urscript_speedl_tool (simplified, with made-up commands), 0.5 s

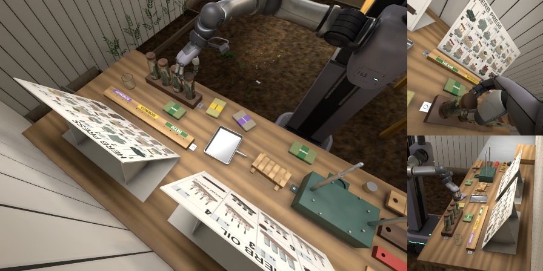R -53 512 530, 0 100 0, -87 -1 -50, 31, tips 13 16 104, 20 60 106, 5 59 105, -9 36 47. Base. Camera 652, 0 87 49, 100 0 0

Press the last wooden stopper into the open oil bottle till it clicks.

speedl(in_tool([0.000, 0.000, 0.000, 0.00, 0.00, 0.00]), a=5)
rq_move(62)
set_thumb([-0.001, -0.030, 0.000])
set_index([0.001, 0.033, 0.000])
set_middle([0.000, 0.036, 0.000])
set_ring([0.000, -0.004, 0.011])
set_base([0.000, 0.000, 0.000])
